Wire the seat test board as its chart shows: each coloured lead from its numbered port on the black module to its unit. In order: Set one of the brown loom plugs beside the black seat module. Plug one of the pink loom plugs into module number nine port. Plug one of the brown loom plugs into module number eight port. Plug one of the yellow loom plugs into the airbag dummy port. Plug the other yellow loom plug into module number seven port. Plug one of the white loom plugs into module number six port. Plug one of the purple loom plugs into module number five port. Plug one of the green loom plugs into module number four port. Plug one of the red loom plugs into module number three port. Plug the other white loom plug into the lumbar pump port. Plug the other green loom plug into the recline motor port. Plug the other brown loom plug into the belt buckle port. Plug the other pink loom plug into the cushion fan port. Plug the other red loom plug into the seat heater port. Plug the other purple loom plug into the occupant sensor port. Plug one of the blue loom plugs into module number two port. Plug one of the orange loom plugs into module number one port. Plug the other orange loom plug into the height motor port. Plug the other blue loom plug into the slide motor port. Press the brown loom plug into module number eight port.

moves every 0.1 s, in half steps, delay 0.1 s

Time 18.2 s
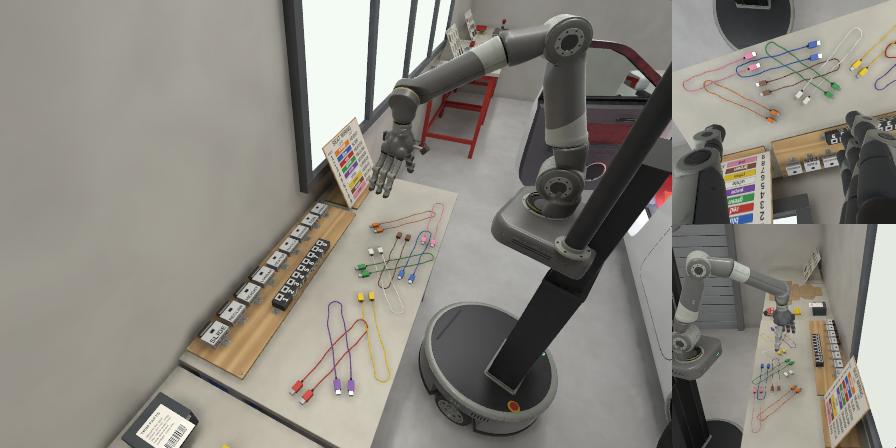C541 R548660497500600500431500428152t500408676i530590678m500590678r470590678e637550483

hold
R500494500
R500482500e500482500
R500464500e500464500
R501454502e502456499
R501450502e504458498
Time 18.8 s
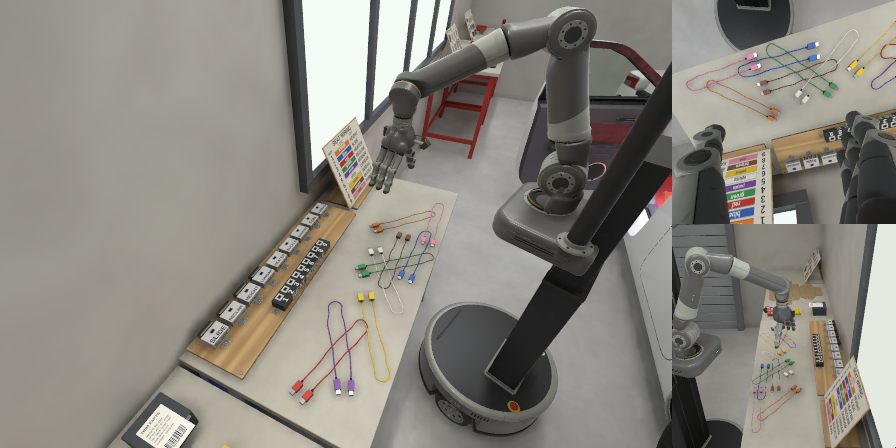C541 R548654497500600500431500428152t500408676i530590678m500590678r470590678e637546482

R500456500e502460499
R500460500e500460500
R500468500e496462502
R500482500e494472502
hold
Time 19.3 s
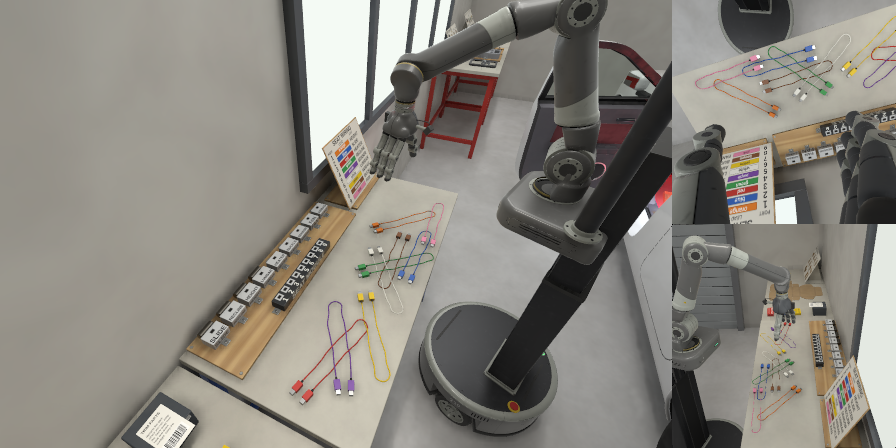C541 R548643497500600500431500428152t500408676i530590678m500590678r470590678e638535482

hold
hold
hold
hold
B500500502
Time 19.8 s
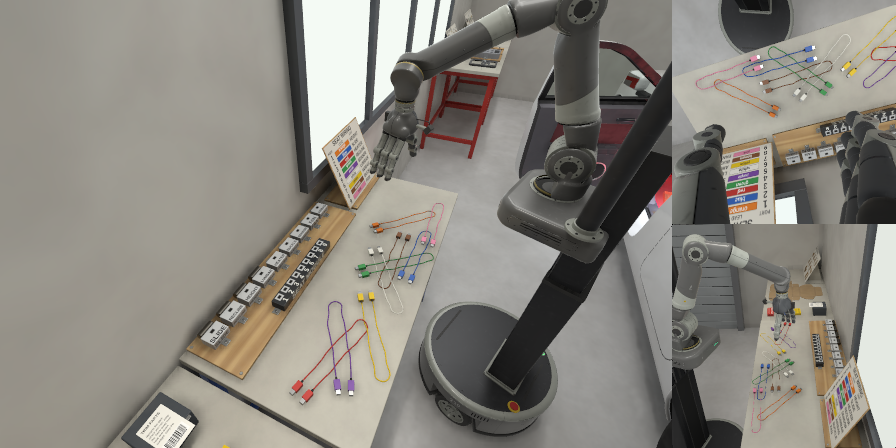C541 R548643497500600500431500428152t500408676i530590678m500590678r470590678e637533483

B500500507
B500500514
B500500520
R499500498 B500500526
B500500533
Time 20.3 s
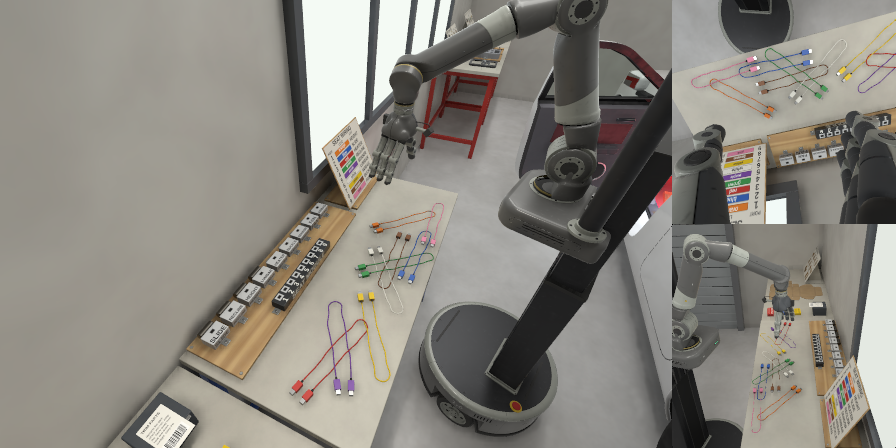C541 R546643491500600500434500425152t500408676i530590678m500590678r470590678e636533481

B500500539
R501500498 B500500544
B500500549
B500500554
B500500558
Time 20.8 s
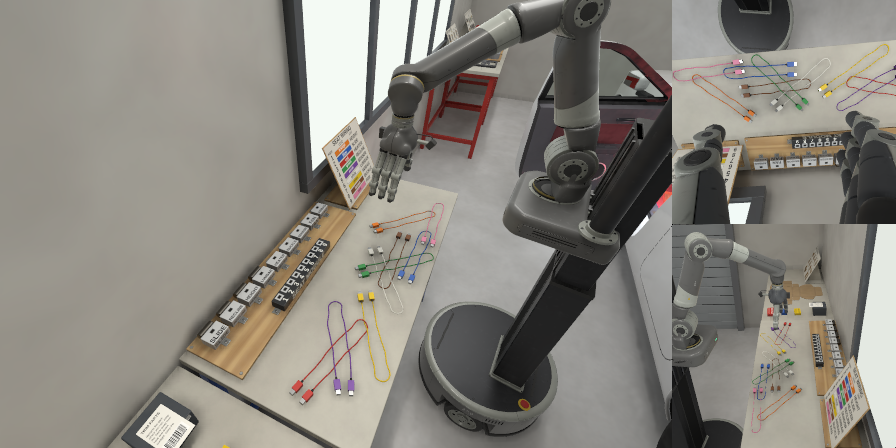C541 R543643468500600500448500415152t500408676i530590678m500590678r470590678e633533474

B500500563
B500500567
B500500571
B500500574
B500500577
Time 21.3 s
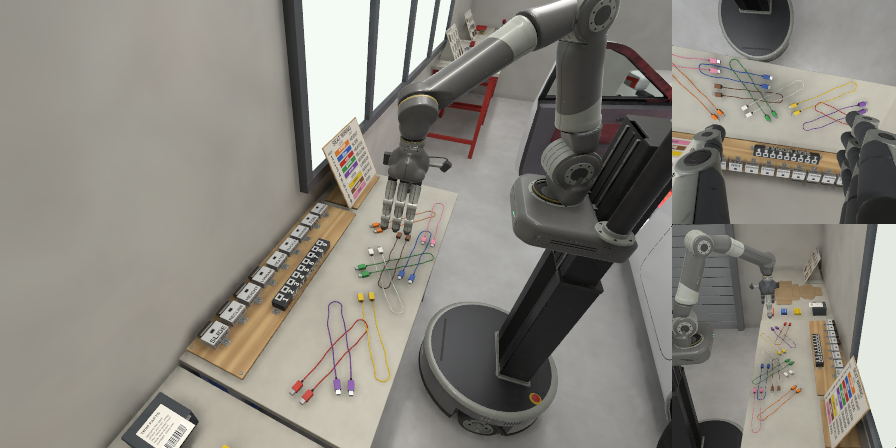C541 R544643433500600500471500404152t500408676i530590678m500590678r470590678e630533462

R500500498 B500500578
B500500581
B500500582
B500500582
B500500582
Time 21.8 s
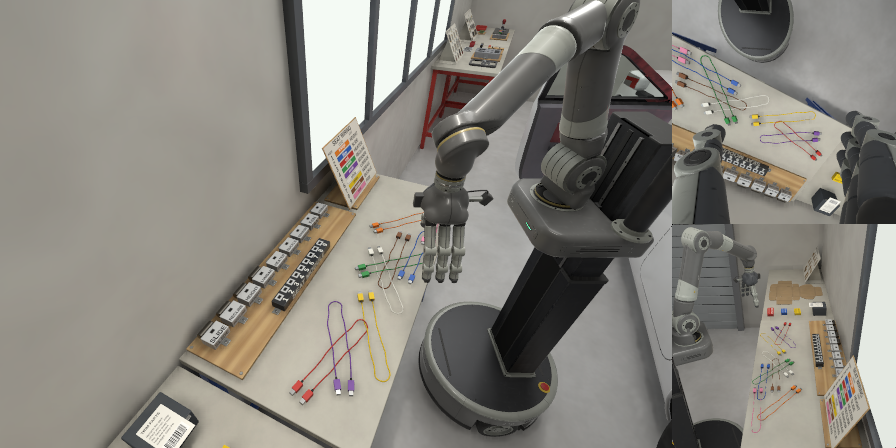C541 R558643393500600500502500400152t500408676i530590678m500590678r470590678e631533447

B500500583
B500500582
B500500581
B500500579
B500500577
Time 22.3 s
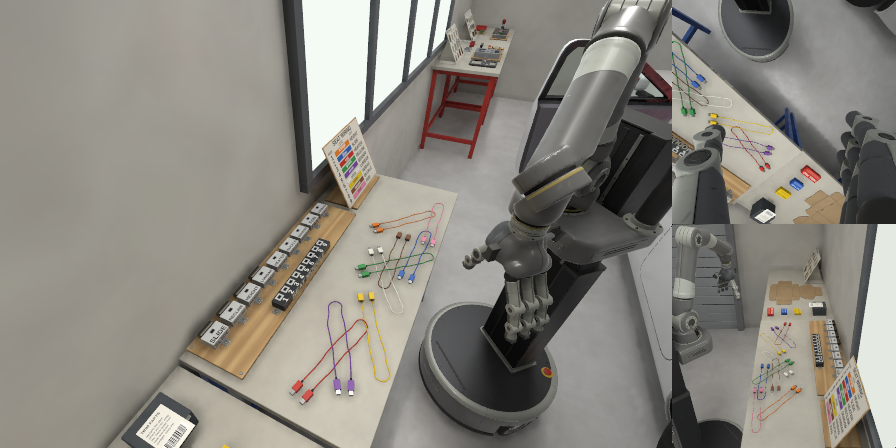C541 R585643358500600500533500406152t500408676i530590678m500590678r470590678e637533433

B500500574
B500500571
B500500567
B500500563
R498498501 B500500559
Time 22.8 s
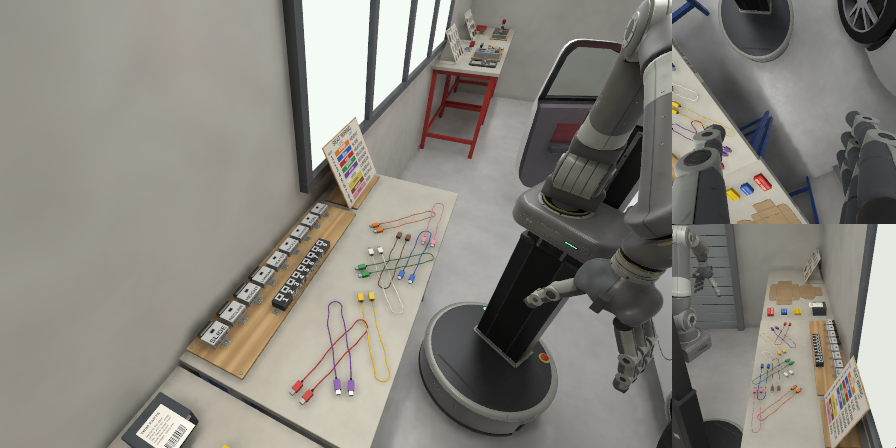C541 R615643336500600500558500418152t500408676i530590678m500590678r470590678e645533422

B500500554
B500500549
B500500544
R498500501 B500500539
B500500532
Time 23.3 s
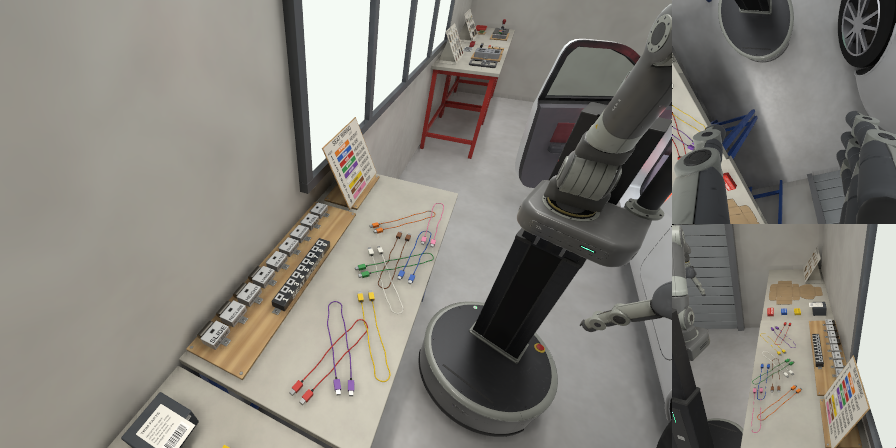C541 R640643326500600500573500431152t500408676i530590678m500590678r470590678e653533416

B500500526
B500500520
R498500501 B500500514
B500500508
B502500502
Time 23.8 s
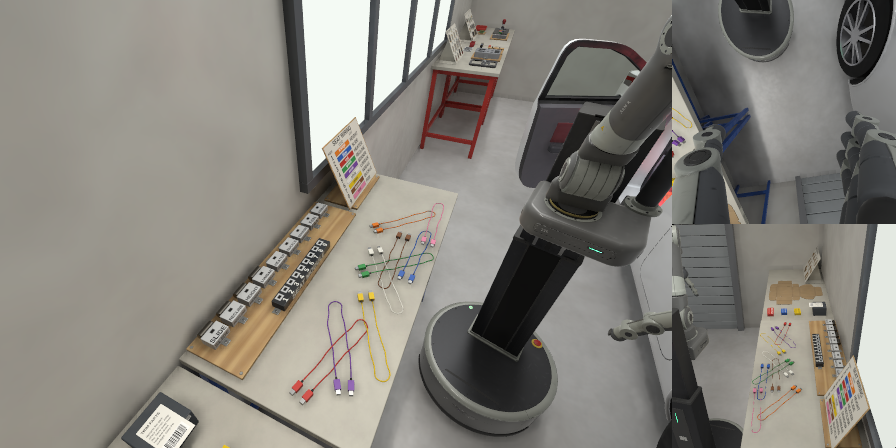C541 R650643324500600500578500437152t500408676i530590678m500590678r470590678e657533414

B511500500
B523500499
B535500499
B545500499
B553500500
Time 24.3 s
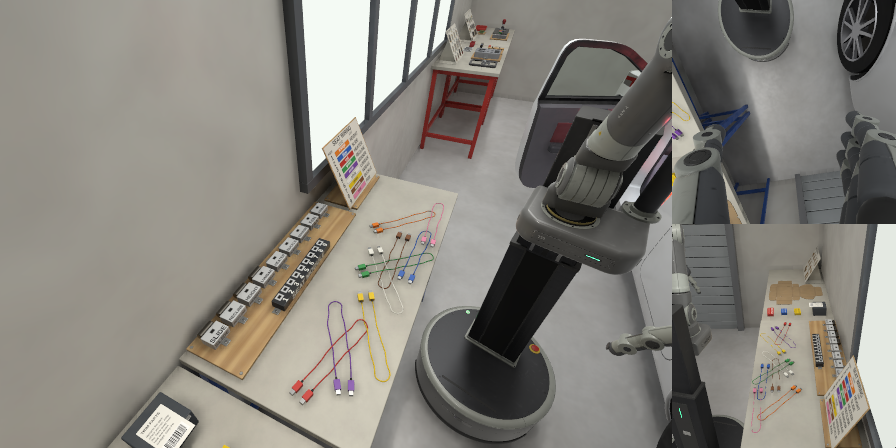C541 R643643315500600500578500438152t500408676i530590678m500590678r470590678e651533407

B558500500
B561500500
B561500500
B559500500
B554500500
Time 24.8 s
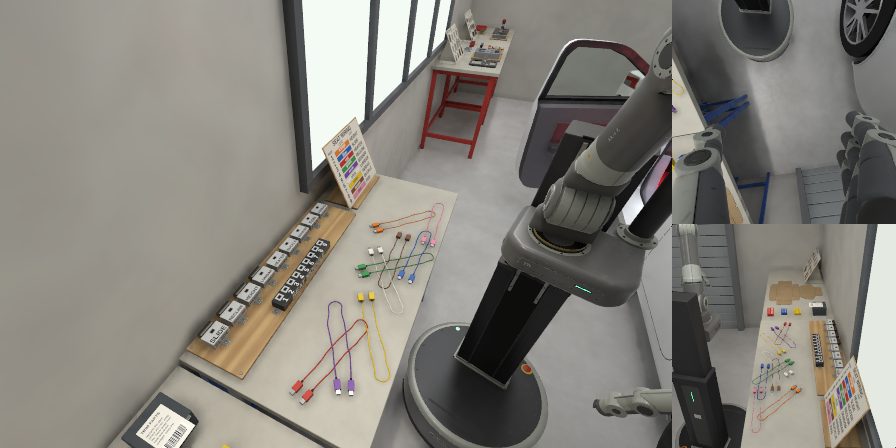C541 R622643289500600500578500438152t500408676i530590678m500590678r470590678e631533381

B547500500
B537500500
R501498504 B525500500
B513500500
B504500497
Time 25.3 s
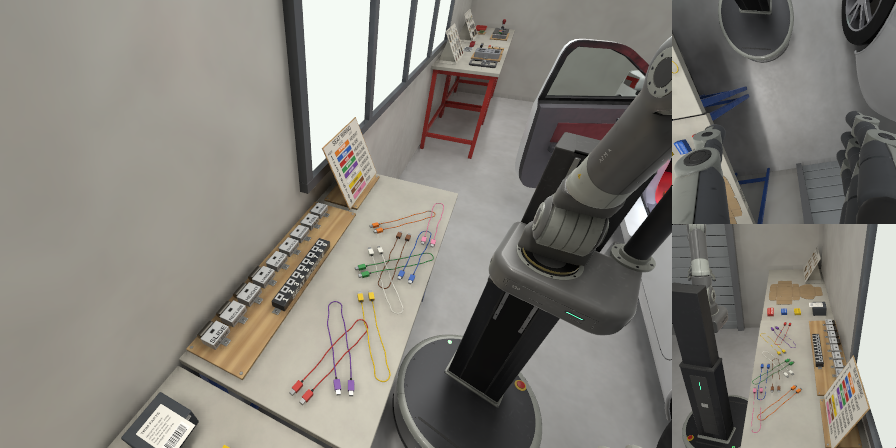C541 R609643272500600500578500438152t500408676i530590678m500590678r470590678e617533363

B499500490
B499500479
B500500469
R496500499 B500500460
B500500452
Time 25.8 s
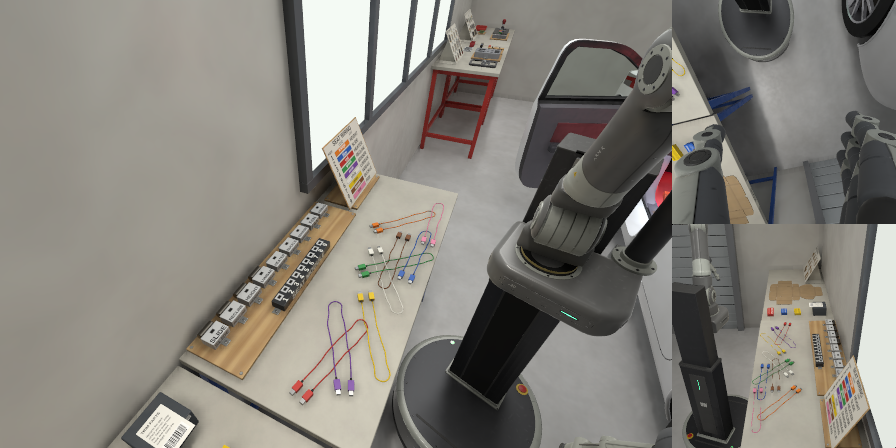C541 R599643275500600500573500432152t500408676i530590678m500590678r470590678e614533364

R499500503 B500500444
B500500437
B500500431
B500500427
B500500424
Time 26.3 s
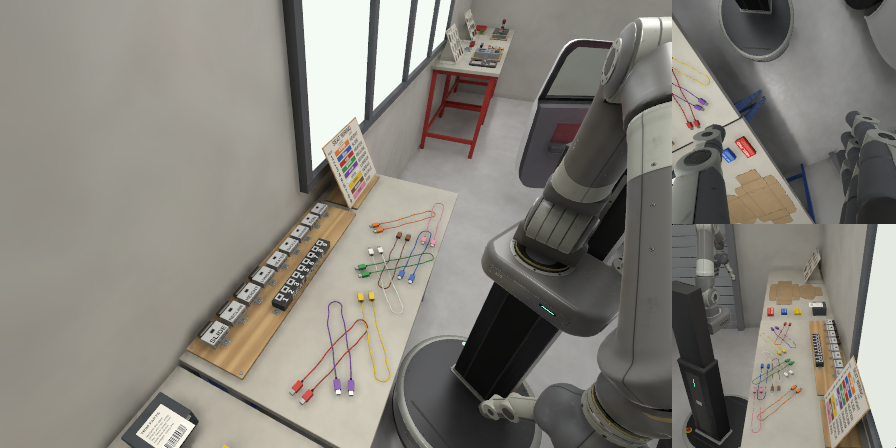C541 R573643286500600500557500418152t500408676i530590678m500590678r470590678e605533370

B500500422
R498500501 B500500422
B500500423
B500500425
B500500428
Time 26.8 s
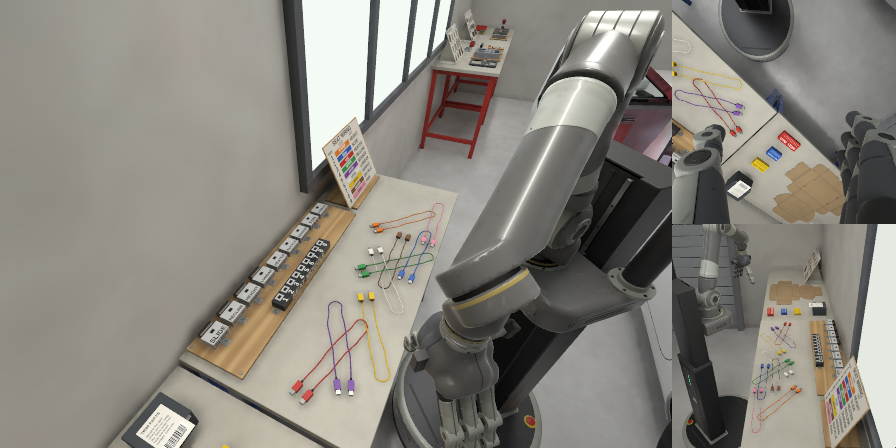C541 R537643314500600500528500404152t500408676i530590678m500590678r470590678e596533382

B500500433
B500500439
B500500446
R501498498 B500500453
B500500462
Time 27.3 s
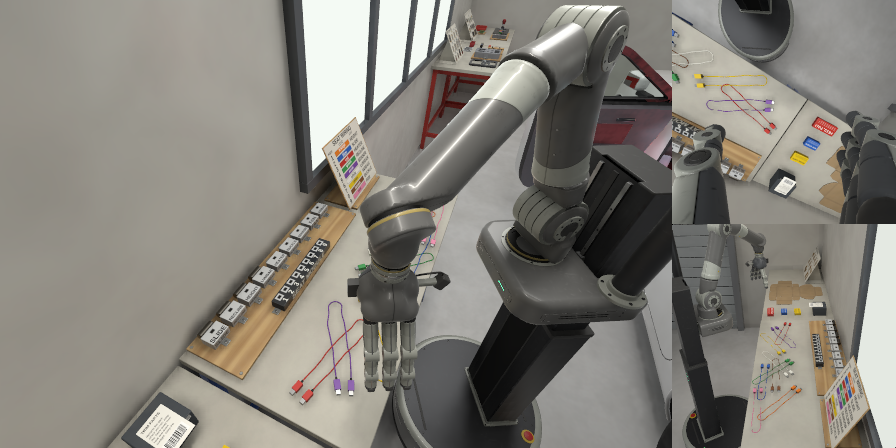C541 R518643340500600500504500400152t500408676i530590678m500590678r470590678e591533393

R501500498 B500500472
R503500499 B500500482
R503500497 B500500492
hold
hold
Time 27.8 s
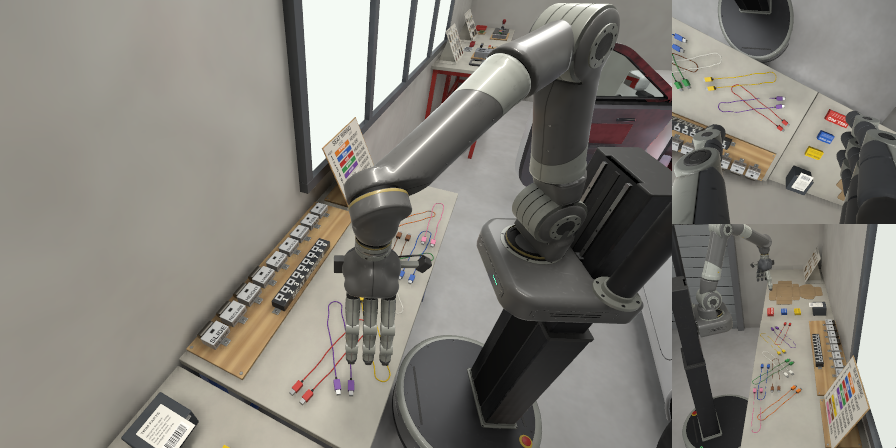C541 R514643349500600500496500400152t500408676i530590678m500590678r470590678e590533397

hold
hold
E495500
E477500
E447500
E414500
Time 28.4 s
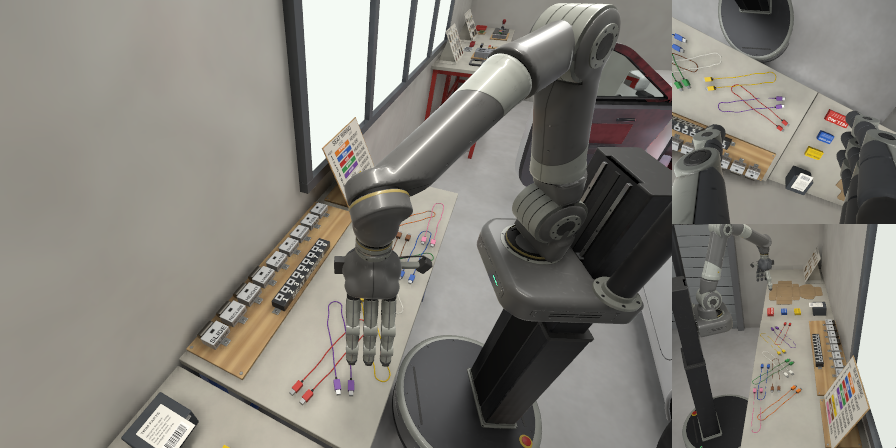C541 R514643349500600500497500400152t500408676i530590678m500590678r470590678e590533397

E386500
E368500
E363500
E372500
E394500
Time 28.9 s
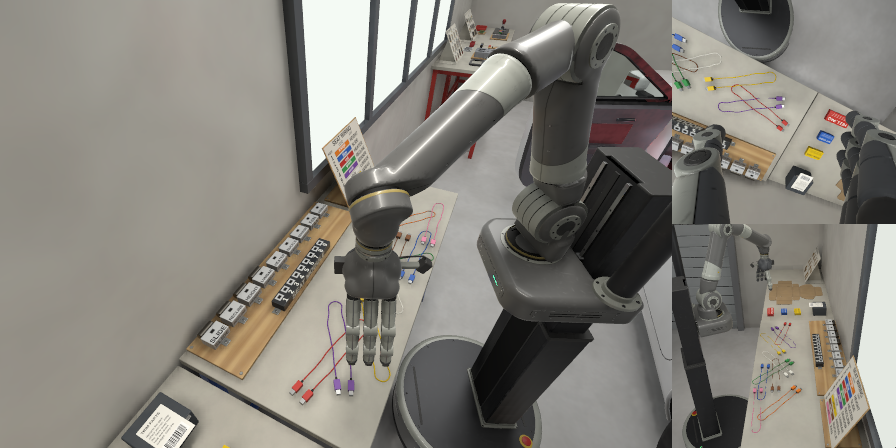C541 R514643349500600500497500400152t500408676i530590678m500590678r470590678e590533397

E427500
hold
hold
hold
hold
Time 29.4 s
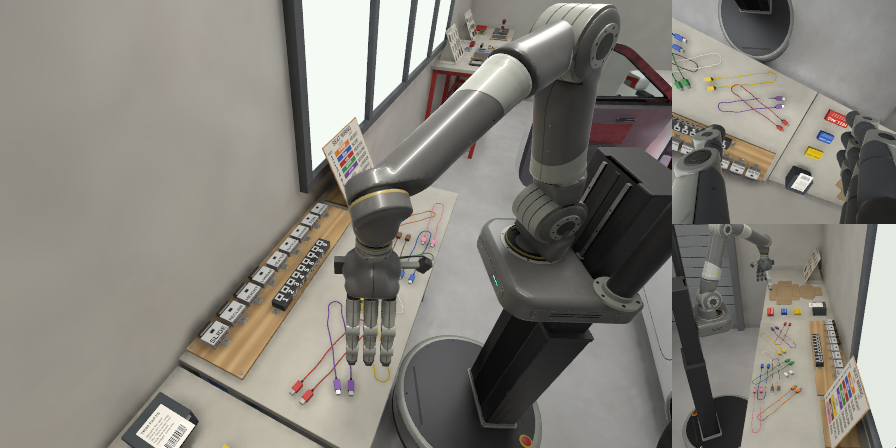C541 R514643349500600500497500400152t500408676i530590678m500590678r470590678e590533397

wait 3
Ri500502499r500502499
Ri500510495r500510495
Ri500520490r500520490
Ri500523487r500523487
Ri500524484r500524484
hold
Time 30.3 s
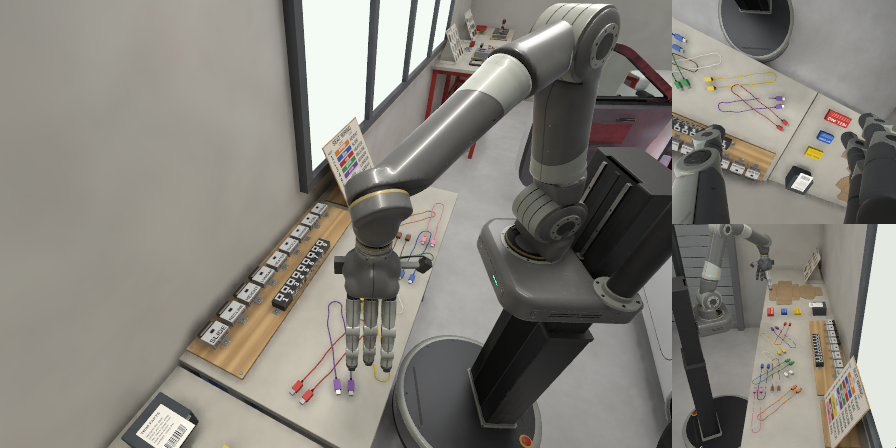C541 R514643349500600500497500400152t500408676i530607670m500590678r470607670e590533397

Ri500511491r500511491
Ri500505496r500505496
hold
R502502509500502500500t500508500m500493500
R506508521502504499500t500512500m500488500
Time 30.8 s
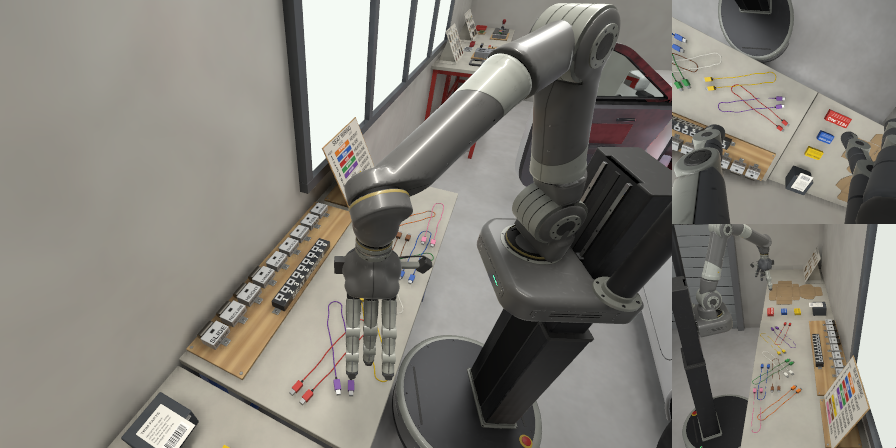C541 R514643349500600500497500400152t500407676i530625657m500590678r470625657e590533397

R511514535503508500500t500511500m500489500
R513518548503514500500t500509499m500490499
R519522559504518499500t500508499m500489499
R523528569507522499500t500507500m500489500
R522530575507524499500t500507500m500488500
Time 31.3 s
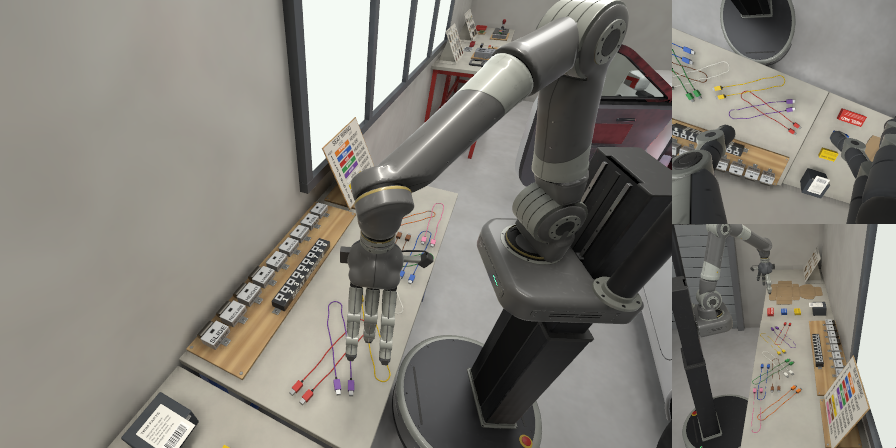C541 R517647360501600502486503401128t500422676i530625657m500573678r470625657e594532399

R523530576507526499500t500507500m500487500
R522530575506526501500t500507500m500488500
R522530575506526501500t500508499m500488500
R523530576506526501500t500508499m500488500
R523530576504526502500t500509500m500488500
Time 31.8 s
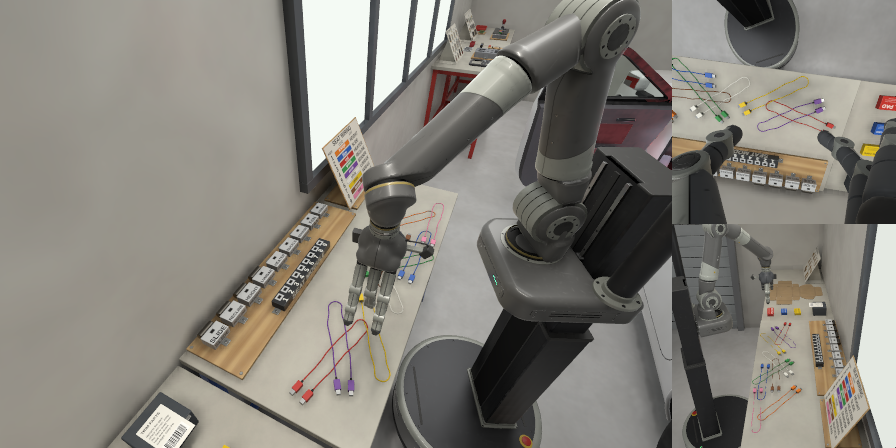C541 R523656381502600508462508408100t500432676i530625657m500555678r470625657e599530402

R525530575504526502500t500509500m500488500
R525530575504526502500t500510500m500488500
R522530575504526502500t500510500m500488500
R522530575504526502500t500510500m500488500
R522530575504526502500t500511500m500488500
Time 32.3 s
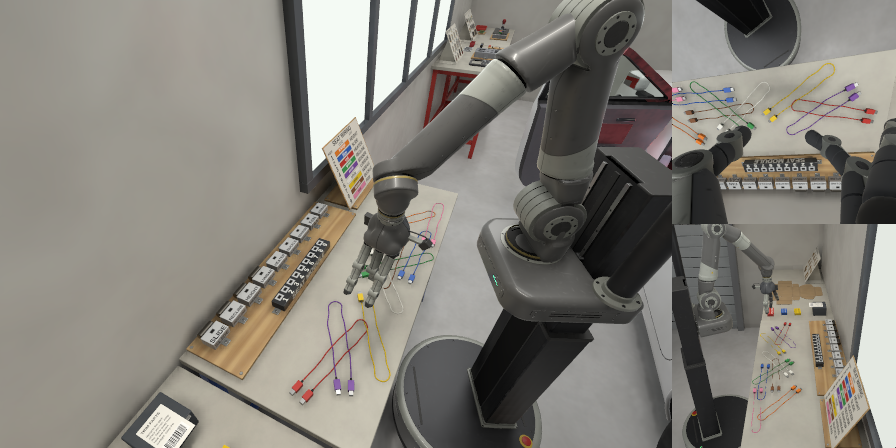C541 R530665402503599510440510421070t500445676i530625657m500538678r470625657e601530405

R523530576505526503500t500512500m500488500
R523530576505524503500t500512500m500495500
R524530574505524503500t500512500m500495500
R524530574505526503500t500512500
R522530575507526502500t500512500
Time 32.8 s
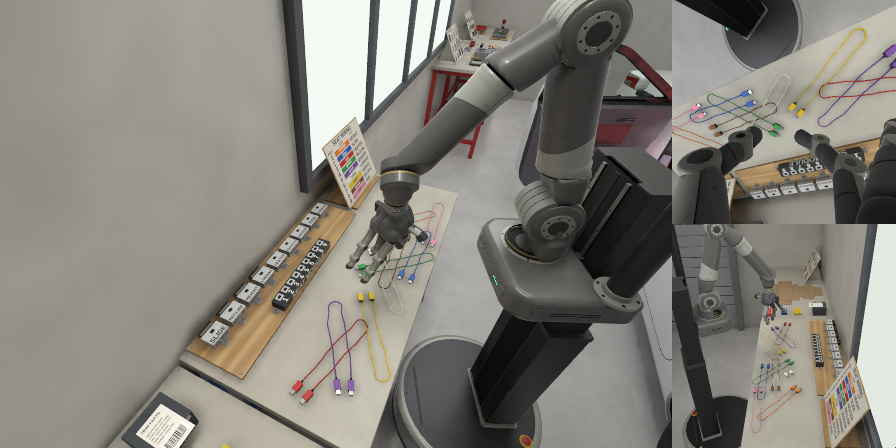C541 R537673423503599513422510439041t500460676i530625657m500524678r470625657e599530409

R523530576510524502500t500512500
R522530575510524502500t500505498i500499501m500492497r500499501
R522530575510524502500t500502500i500499500m500500499r500499500
R522530575511524504500t500504499m500496499
R524530574512524506500t500510497i500497503m500489496r500497503
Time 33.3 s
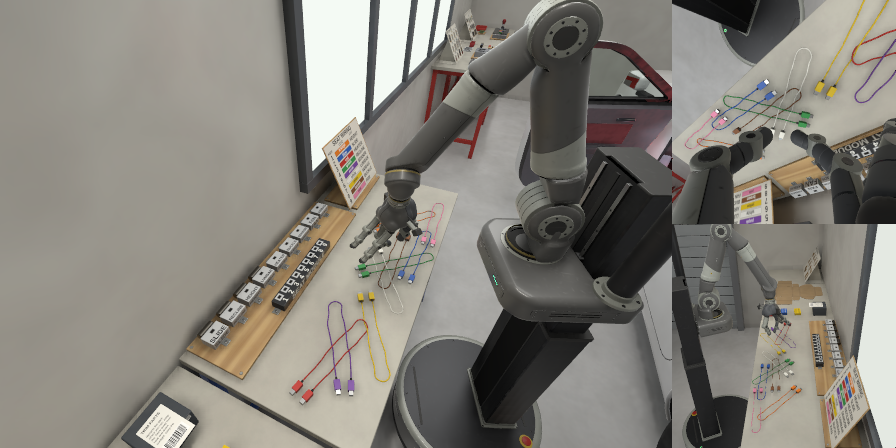C541 R543682444505598519409512461023t500473675i530624657m500518676r470624657e592532413

R524530574514524504500t500500501i500503497m500502501r500503497
R522530575515522503500t500500501m500506502
R522530575517520505500m500509503
R522530575517520505500
R521530573518520503500
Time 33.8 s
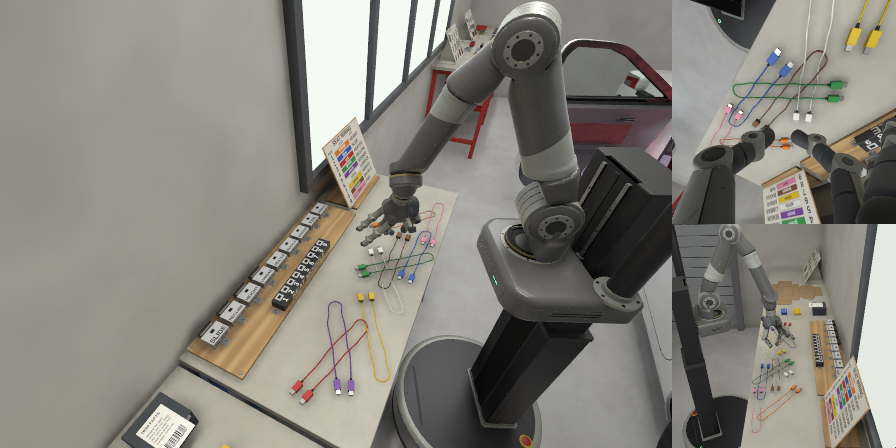C541 R550691466506595529402512484022t500475676i530624658m500521678r470624658e581537416

R521530573521520504500
R521530573522518505500
R521530573522516505500
R519532572522516505500
R518536570522514505500
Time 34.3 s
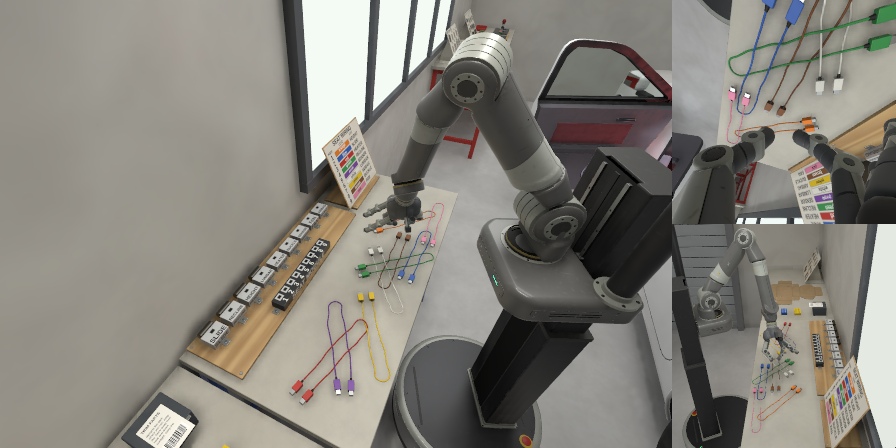C541 R557699487510589544400509504024t500475676i530624657m500522678r470624657e560550411

R516536567522512505500
R514538558522512505500e418616459
R510546538519510505500e430616459
R505550522515506503500e443614458
R502548512511504501500e458598464
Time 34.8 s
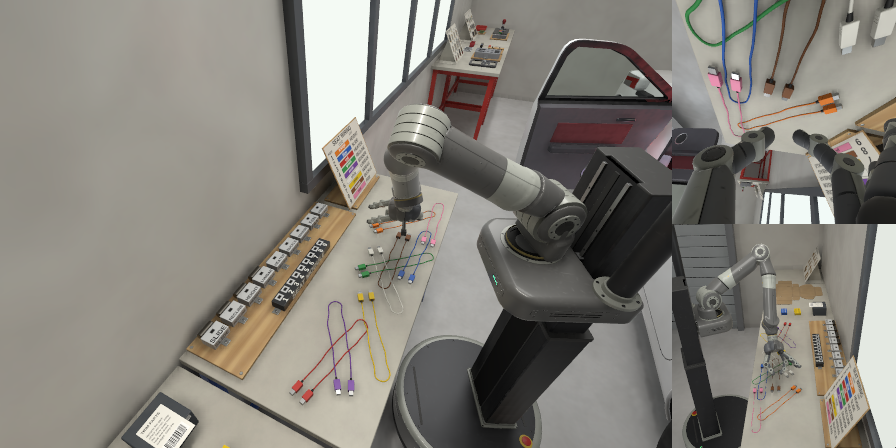C541 R561709503513581557402503518024t500475676i530624657m500522678r470624657e537578402

R501540507508502501500e473576473
R501530504506502501500e485550484
R500522500
hold
hold
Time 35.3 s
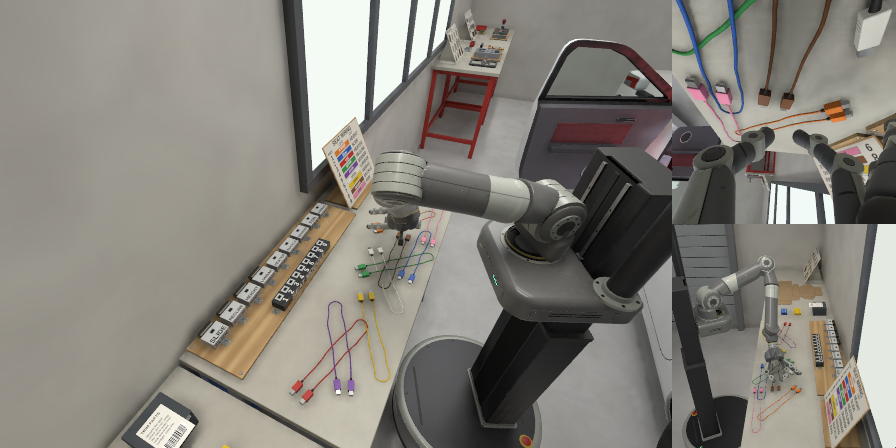C541 R562720506514577563403500522024t500475676i530624657m500522678r470624657e530596397

hold
hold
hold
R494510499
R490520498
R487528497
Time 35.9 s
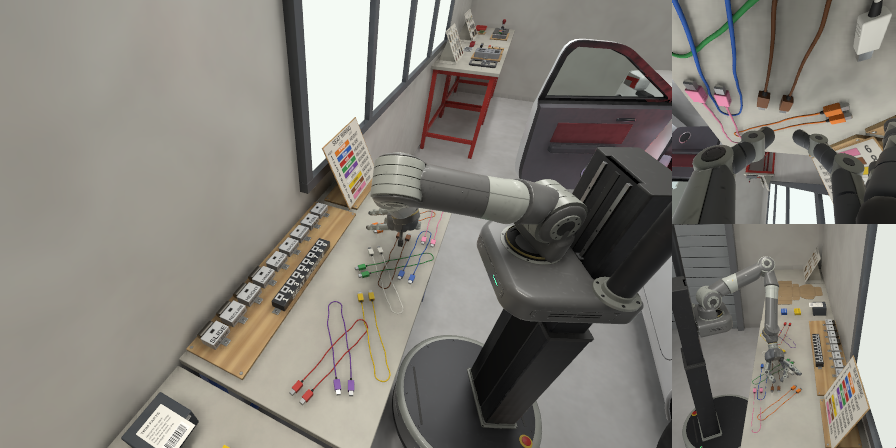C541 R561721505514577563402500522024t500475676i530624657m500522678r470624657e530597397

R487530497
R492528499
R496524498
R499518498
R500510500
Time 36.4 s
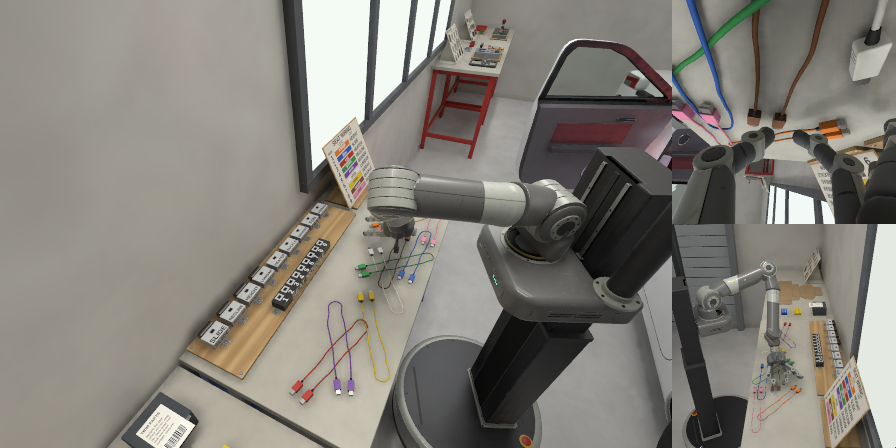C541 R559729505514577563402500522024t500475676i530624657m500522678r470624657e528605396

hold
hold
R497500503
R494500502
R490500503
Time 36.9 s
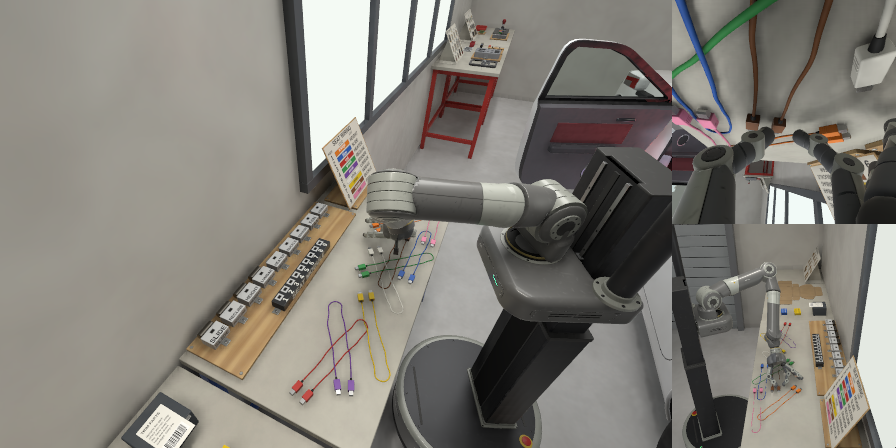C541 R558730505514577563402500522024t500475676i530624657m500522678r470624657e528606396

R487500506
R485500507
R488500507
R491500505
R493500503
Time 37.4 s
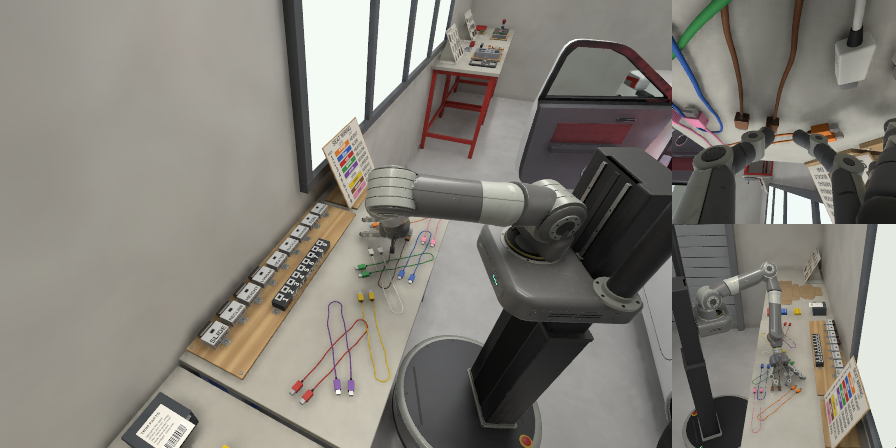C541 R555730506514577563402500522024t500475676i530624657m500522678r470624657e528605398

hold
R499498498
R503490497
R506480498
R514474499
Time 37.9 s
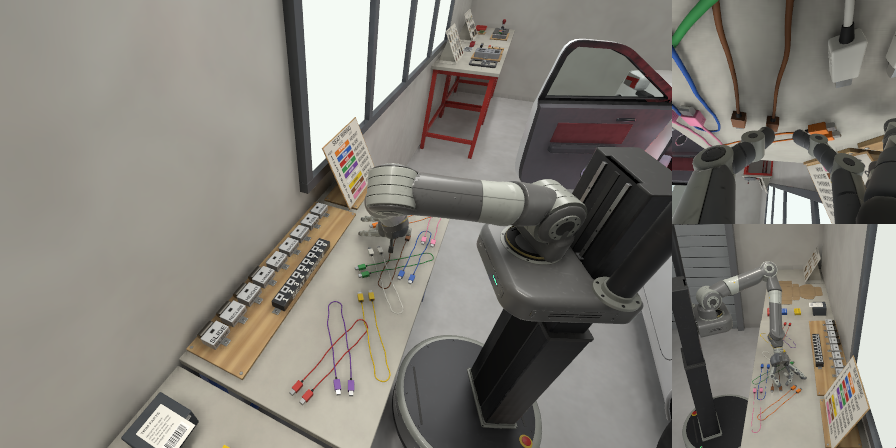C541 R554729507514577563402500522024t500475676i530624657m500522678r470624657e528604398

R524474498
R517484499
hold
R500500500
hold
